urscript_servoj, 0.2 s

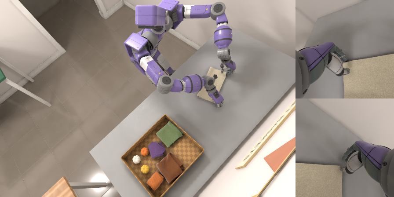R joints 116 26 -108 80 52 -62 84, 646 -107 31, -2 0 -100, 97 -23 -2, 22, tips 15 29 124, 21 65 125, 4 65 125, -13 66 122. L joints 126 31 -117 89 73 -66 96, 580 140 39, -22 -14 -96, -83 -49 27, 30, tips 15 -25 124, 21 -69 126, 4 -69 125, -12 -70 122. Torso joints 388. Base. Camera 775 -685 1311, -40 22 -89, 77 61 -19
servoj([2.0292, 0.4497, -1.8779, 1.4013, 0.9137, -1.0833, 1.4594]) # right
rq_move(197) # right
set_thumb([0.015, 0.029, 0.124]) # right
set_index([0.021, 0.065, 0.125]) # right
set_middle([0.004, 0.065, 0.125]) # right
set_ring([-0.013, 0.066, 0.122]) # right
servoj([2.1940, 0.5405, -2.0385, 1.5497, 1.2694, -1.1593, 1.6686]) # left
rq_move(176) # left
set_thumb([0.015, -0.025, 0.124]) # left
set_index([0.021, -0.069, 0.126]) # left
set_middle([0.004, -0.069, 0.125]) # left
set_ring([-0.012, -0.070, 0.122]) # left
set_torso([0.388])
set_base([0.000, 0.000, 0.0000])

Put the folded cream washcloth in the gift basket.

servoj([2.0210, 0.4534, -1.9202, 1.4492, 0.7213, -1.0738, 1.5997]) # right
rq_move(184) # right
set_thumb([0.015, 0.026, 0.124]) # right
set_index([0.021, 0.068, 0.125]) # right
set_middle([0.004, 0.068, 0.125]) # right
set_ring([-0.013, 0.068, 0.122]) # right
servoj([2.2261, 0.5346, -2.0717, 1.6324, 1.1417, -1.1932, 1.7957]) # left
rq_move(156) # left
set_thumb([0.015, -0.020, 0.124]) # left
set_index([0.021, -0.074, 0.126]) # left
set_middle([0.004, -0.074, 0.125]) # left
set_ring([-0.012, -0.075, 0.122]) # left
